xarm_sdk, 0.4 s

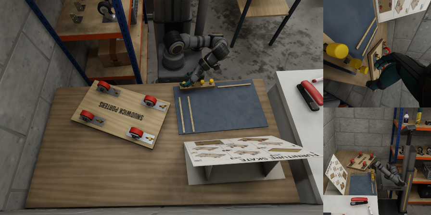R 298 47 93, -28 -65 -70, 92 -39 0, 45, tips 12 10 104, 20 68 105, 5 67 105. Base. Camera 842 -33 890, -44 -4 -90, 1 100 -5
arm.set_servo_cartesian([298.5, 47.2, 93.0, -179.9, 45.2, 66.8])
arm.set_gripper_position(470)
arm.move_thumb(12.5, 10.5, 104.5)
arm.move_index(19.9, 68.0, 105.2)
arm.move_middle(5.3, 67.4, 105.4)
base.move(0.0, 0.0, 0.0)

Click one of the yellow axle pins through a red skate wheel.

arm.set_servo_cartesian([298.0, 49.6, 86.1, -179.6, 45.3, 67.0])
arm.set_gripper_position(456)
arm.move_thumb(12.5, 12.0, 104.5)
arm.move_index(19.9, 67.0, 105.3)
arm.move_middle(5.3, 66.4, 105.4)
base.move(0.0, 0.1, 0.0)
